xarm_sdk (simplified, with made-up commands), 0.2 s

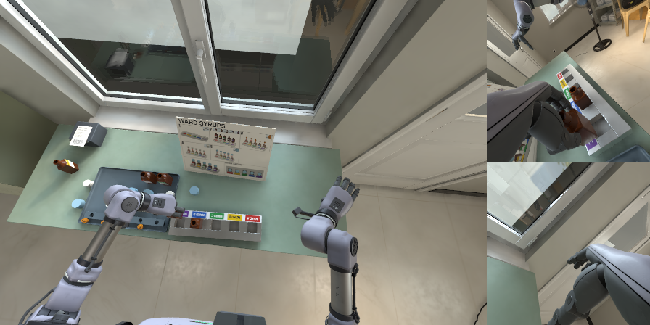R 390 -304 244, 37 -38 -85, 75 -42 52, 96, tips 15 -12 123, 26 105 124, 5 106 125, -16 106 122, -40 102 103. L 270 304 133, -1 1 -100, -2 100 1, 36, tips 15 -21 124, 23 -72 125, 5 -72 125, -12 -43 55, -28 -40 51. Base. Camera 216 6 916, 36 4 -93, 10 -99 0
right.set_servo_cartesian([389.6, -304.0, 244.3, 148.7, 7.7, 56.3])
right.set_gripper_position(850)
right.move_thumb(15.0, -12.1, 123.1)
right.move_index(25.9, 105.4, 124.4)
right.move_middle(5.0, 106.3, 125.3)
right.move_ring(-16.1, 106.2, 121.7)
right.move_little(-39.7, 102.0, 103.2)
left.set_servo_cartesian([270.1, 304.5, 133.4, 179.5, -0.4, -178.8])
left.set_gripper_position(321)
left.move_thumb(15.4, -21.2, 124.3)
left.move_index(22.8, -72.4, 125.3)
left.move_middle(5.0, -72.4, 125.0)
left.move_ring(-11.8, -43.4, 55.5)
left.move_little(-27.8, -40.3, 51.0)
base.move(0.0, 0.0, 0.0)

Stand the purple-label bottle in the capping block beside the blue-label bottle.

right.set_servo_cartesian([389.8, -303.9, 244.4, 148.7, 7.7, 56.3])
left.set_servo_cartesian([245.3, 298.5, 126.0, 179.1, 0.1, -179.2])
left.set_gripper_position(191)
left.move_thumb(18.5, -49.2, 116.2)
left.move_index(21.8, -58.3, 122.1)
left.move_middle(5.0, -59.4, 120.9)
left.move_ring(-11.7, -43.4, 55.4)
left.move_little(-27.6, -40.4, 51.0)
base.move(-0.1, 0.2, 0.0)
